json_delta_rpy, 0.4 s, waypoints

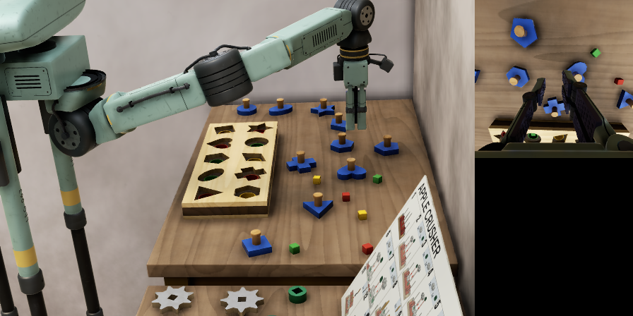R 807 189 115, 0 0 -100, 10 -100 0, 27. Base. Camera 830 -1421 751, -17 90 -41, 99 15 -8

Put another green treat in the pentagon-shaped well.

{"arm": {"position": {"x": 30.2, "y": -59.6, "z": 3.6}, "rotation": {"roll": 0.0, "pitch": -0.1, "yaw": 20.7}}}
